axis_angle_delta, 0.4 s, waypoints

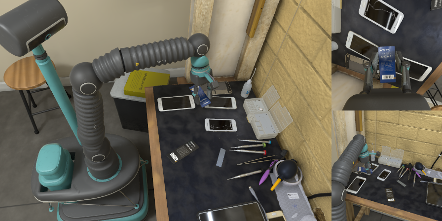R 532 35 72, 16 -17 -97, -93 -35 -9, 45. Camera 301 -589 790, 8 62 -78, 99 -12 0

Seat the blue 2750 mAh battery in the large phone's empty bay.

position: 3.9 3.7 -0.2; rotation: -0.11 -0.14 0.98 29.1; gripper: 3.5
